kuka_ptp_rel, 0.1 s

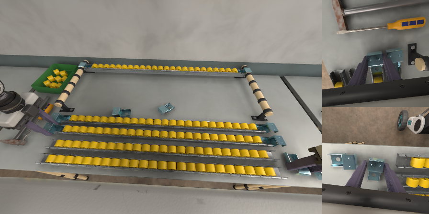R joints 47 106 -78 119 85 -58 21, 255 -497 21, 0 0 -100, 11 99 0, 50. L joints 53 87 -71 99 86 -72 -78, 365 500 20, 0 -1 -100, 100 -1 0, 40. Torso joints 386. Base. Head 3 54. Camera 143 4 524, 58 3 -81, 5 -100 0

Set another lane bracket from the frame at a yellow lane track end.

R: PTP_REL {A1 -0.09, A2 -0.10, A3 -0.09, A4 -0.07, A5 -0.11, A6 0.15, A7 -0.44}
R: GRIP(9.6)
L: PTP_REL {A1 -0.03, A2 0.04, A3 0.00, A4 -0.10, A5 0.08, A6 0.04, A7 -0.21}
L: GRIP(49.6)
